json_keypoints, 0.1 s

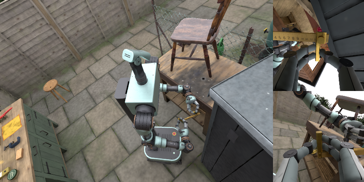R 253 -8 86, -23 97 1, 87 20 44, 6, tips 0 -10 144, 12 13 147, -12 13 147. L 375 39 152, 26 -96 -5, 87 21 45, 5, tips 0 9 144, 12 -12 146, -12 -12 146. Camera 310 -586 1334, -31 56 -77, 95 15 -28
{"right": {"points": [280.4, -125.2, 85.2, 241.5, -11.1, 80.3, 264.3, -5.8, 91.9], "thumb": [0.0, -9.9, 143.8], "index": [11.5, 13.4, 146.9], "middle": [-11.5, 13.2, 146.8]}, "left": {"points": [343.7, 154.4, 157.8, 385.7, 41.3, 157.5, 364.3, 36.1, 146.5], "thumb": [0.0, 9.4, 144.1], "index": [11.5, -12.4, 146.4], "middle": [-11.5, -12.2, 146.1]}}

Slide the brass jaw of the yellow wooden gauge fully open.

{"right": {"points": [279.9, -123.6, 86.5, 243.5, -8.9, 83.0, 260.9, -4.8, 91.9], "thumb": [0.0, 13.4, 129.7], "index": [11.5, -8.3, 136.9], "middle": [-11.5, -8.4, 136.8]}, "left": {"points": [343.0, 152.9, 156.9, 383.2, 39.4, 155.7, 365.8, 35.1, 146.8], "thumb": [0.0, -14.5, 129.9], "index": [11.5, 9.3, 136.4], "middle": [-11.5, 10.0, 135.5]}}
